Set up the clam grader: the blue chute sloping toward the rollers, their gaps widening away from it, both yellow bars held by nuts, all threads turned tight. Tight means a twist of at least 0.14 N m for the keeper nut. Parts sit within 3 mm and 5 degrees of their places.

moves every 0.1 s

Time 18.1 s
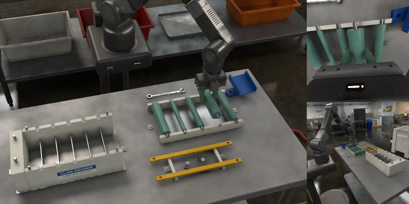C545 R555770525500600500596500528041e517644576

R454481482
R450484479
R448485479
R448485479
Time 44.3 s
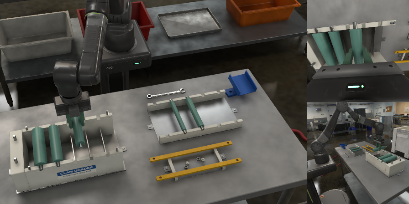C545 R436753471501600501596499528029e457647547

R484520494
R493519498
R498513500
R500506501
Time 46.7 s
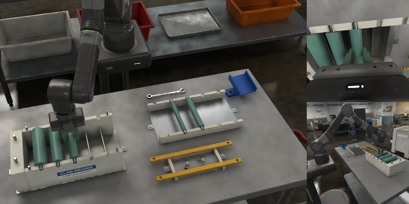C545 R431768469501600501596499528029e455654540

hold
R500500502500500501510
R500500502500500501507
hold
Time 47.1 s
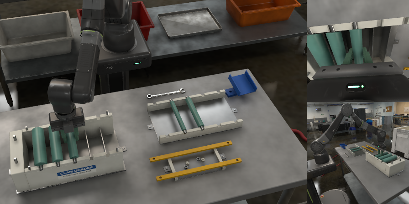C545 R431768469500600501596500528037e455654540

hold
R501499501
hold
R501494501
R501486501
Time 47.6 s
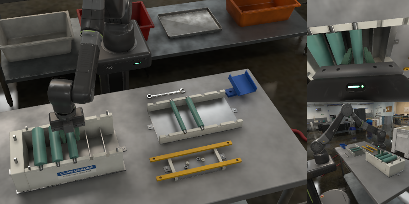C545 R431768469500600501596500528036e455654540

R502476502
R505467503
R512467506
R523474511
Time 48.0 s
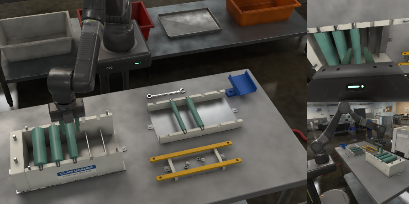C545 R433756470500600500596500528036e456648545

R535485516
R544493521
R549497523
R550498524
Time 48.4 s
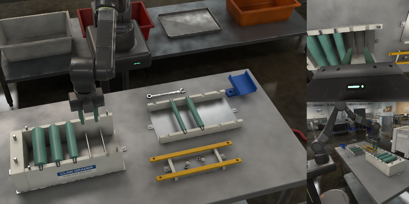C545 R448752477499600500596500528036e465641553

R550499524
R550499524
R550500523500500499500
R550500523
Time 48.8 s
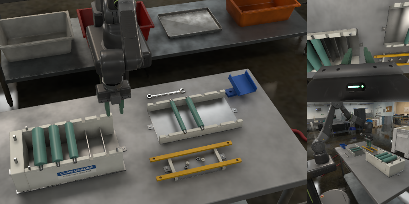C545 R469752487499600500596501528036e474637561

R550503524
R550505524
R549507523
R549508523
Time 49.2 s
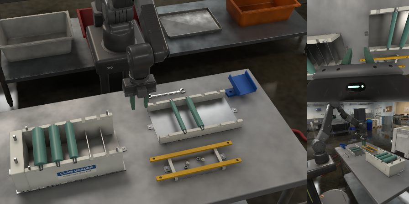C545 R493754498500600500596500528036e483635567

R549509523
R549510524
R549510523
R549510523
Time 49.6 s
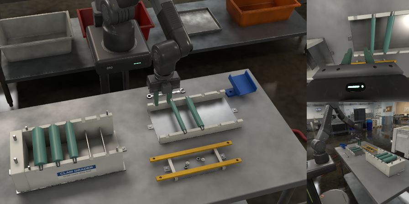C545 R514759508500600500596500528036e494635571

R548510523
R548509523
R545510522
R539514519
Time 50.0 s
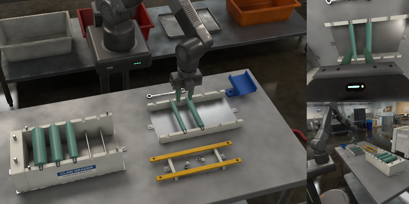C545 R535763517500600500596500528036e504638574

R529516514
R518515509
R509510505
R503504503
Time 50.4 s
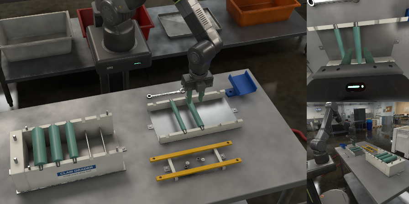C545 R544770522500600500596500528036e511642574

hold
R498499501
hold
hold
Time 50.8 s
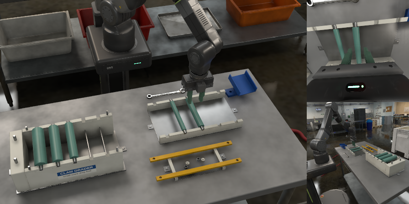C545 R544770522500600500596500528036e512642574

hold
R497499500
hold
hold
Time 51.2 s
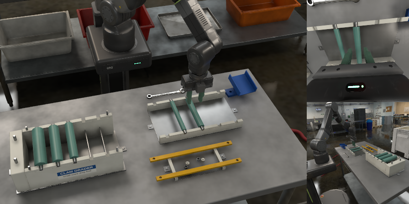C545 R544770521500600500596500528036e511642574

hold
R499512501
R499524501
R499530501
R499527501
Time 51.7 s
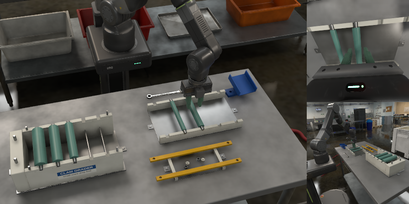C545 R544778522500600501596500528036e515646570

R499521501499500499500
R499513501
R499506501
R499501501
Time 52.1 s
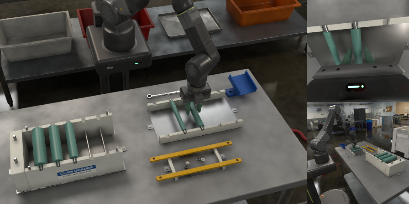C545 R544785522501600500596499528036e518650568

hold
hold
R499499501500500500464
hold
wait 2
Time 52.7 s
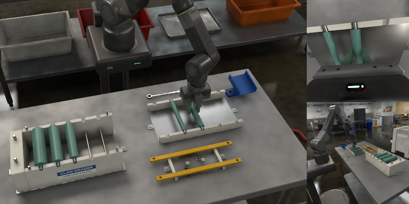C545 R544785522501600500596499528024e518650568

hold
hold
R499494500
R498486500
R494476498
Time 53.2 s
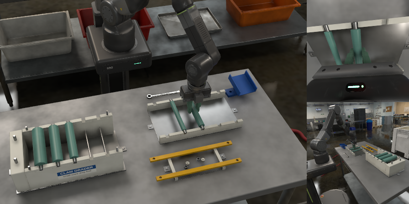C545 R544784522501600500596499528023e517648569

R487468495
R476467490
R464472484
R455478479
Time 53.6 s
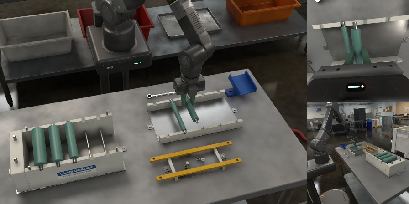C545 R534770517501600500596499528023e507641571

R451481477
R450482477
R450483478
R451482477
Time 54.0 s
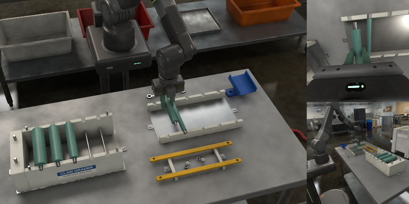C545 R514763507501600500596499528023e494637568

R451482477
R451483477
R451483477
R450484477
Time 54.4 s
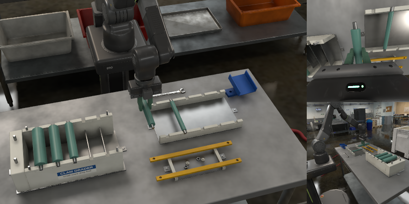C545 R493756497501600500596499528023e483636565

R450486476
R449491476
R449495477
R449497477
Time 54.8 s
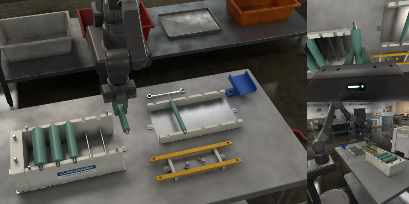C545 R471752486501600500596499528023e474637560

R450499477
R452501478
R455504479
R464510484
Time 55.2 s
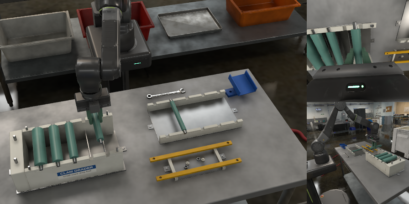C545 R453753477501600500596499528023e465643552

R477518490
R489520495
R496517498
R499510501
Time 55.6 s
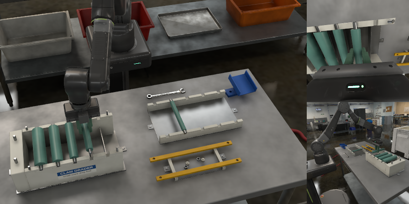C545 R444760472501600500596499528023e461648546

R500504502
hold
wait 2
R501498501
R502498501
